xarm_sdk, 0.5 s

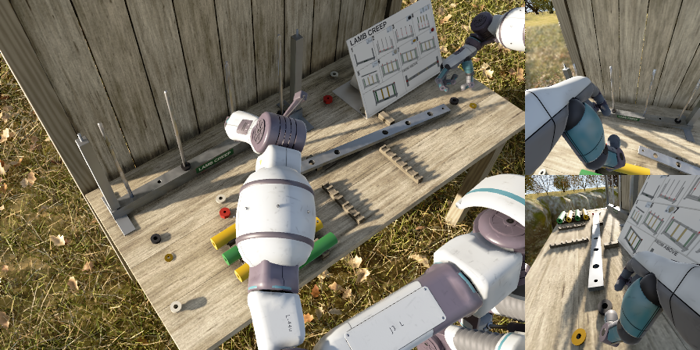R 622 -548 34, -48 32 -82, 56 83 0, 26, tips 24 26 133, 25 90 135, 8 54 93. L 637 362 433, 20 -42 -89, -91 -41 0, 25, tips 24 -27 133, 25 -90 135, 9 -54 92. Base. Camera -1 826 1326, 49 -36 -80, -63 -78 -4
right.set_servo_cartesian([622.1, -548.1, 33.6, 180.0, -35.1, 145.9])
right.set_gripper_position(185)
right.move_thumb(24.0, 26.1, 133.1)
right.move_index(24.7, 90.3, 134.7)
right.move_middle(8.1, 54.2, 92.7)
left.set_servo_cartesian([637.5, 362.0, 433.3, -179.7, -27.6, -65.7])
left.set_gripper_position(179)
left.move_thumb(24.2, -26.5, 133.2)
left.move_index(25.0, -89.8, 135.0)
left.move_middle(8.9, -54.2, 92.3)
base.move(0.0, 0.0, 0.0)

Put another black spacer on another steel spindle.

right.set_servo_cartesian([621.4, -545.3, 33.7, 180.0, -35.1, 145.9])
right.set_gripper_position(184)
right.move_thumb(24.2, 26.1, 133.2)
right.move_index(24.3, 90.4, 134.7)
right.move_middle(8.1, 54.9, 92.7)
left.set_servo_cartesian([637.5, 361.9, 434.0, -179.8, -27.6, -65.6])
left.set_gripper_position(180)
left.move_thumb(24.3, -26.6, 133.2)
left.move_index(25.0, -89.8, 134.9)
left.move_middle(8.9, -54.3, 92.1)
